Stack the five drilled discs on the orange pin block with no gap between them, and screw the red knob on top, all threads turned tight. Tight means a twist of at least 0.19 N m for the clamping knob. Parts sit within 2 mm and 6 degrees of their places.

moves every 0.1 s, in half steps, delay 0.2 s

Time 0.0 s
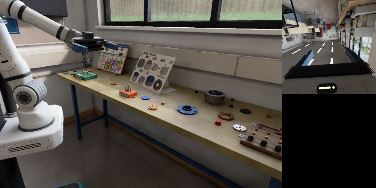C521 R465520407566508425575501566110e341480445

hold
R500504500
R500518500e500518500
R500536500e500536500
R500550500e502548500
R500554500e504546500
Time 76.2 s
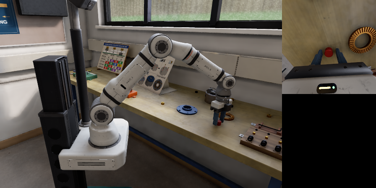C521 R601622457500600500584500554045e518521449

hold
hold
R498500500500500500473
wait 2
R500498500
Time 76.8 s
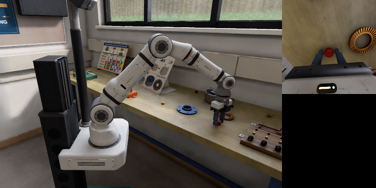C521 R600622457500600500584500554038e518521449

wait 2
R500498500
R500494500
R500480500
R500460500500498500500
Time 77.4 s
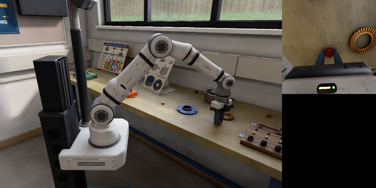C521 R601622457500600500584500554027e518521449

R489440507500494500500
R470422523500486500500
R446416544500474500500
R422424563500460500500
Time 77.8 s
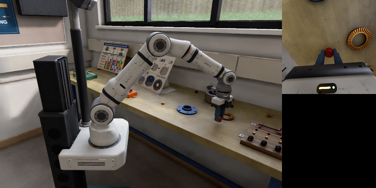C521 R600615457500600500583500555027e515519449

R406442577500450502500
R396454584500446502500
R395464586500444502500
R393470588500442500500
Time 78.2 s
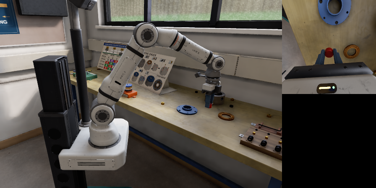C521 R586601469501600500567500574027e500509452

R393474588500442502500
R391478588500444502500
R391482588500444502500
R391486590502444502500
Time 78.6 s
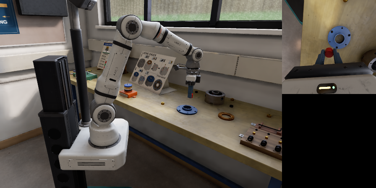C521 R564594486501600499533500594027e483502455

R391488590502442502500
R391490590502442502500
R391490590500442500500
R391492590500444500500
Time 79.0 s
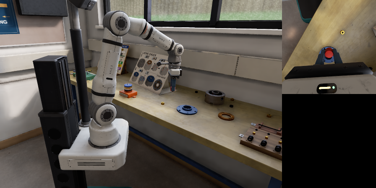C521 R542591503500600500495500600027e470499455

R391494590500444502500
R389496590500444502500
R389498592500442502500
R389498592502442502500
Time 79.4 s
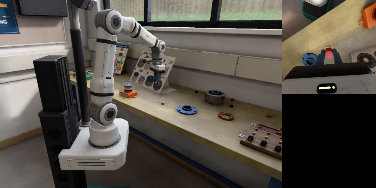C521 R520589521501600499457501590027e463498455

R391500592502444502500
R391500590500444502500
R395504588500450502500
R400510583500460502500
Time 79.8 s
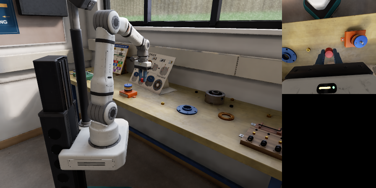C521 R498589538501600500425501566027e460498460

R419516569502474502500
R439524551502486502500
R465524532
R484518516500498500500
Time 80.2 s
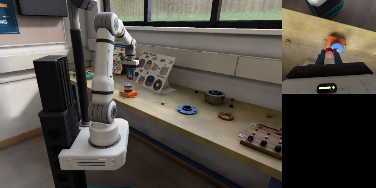C521 R479590554500600499409501542027e459500469

R495510507
R498504502
hold
hold
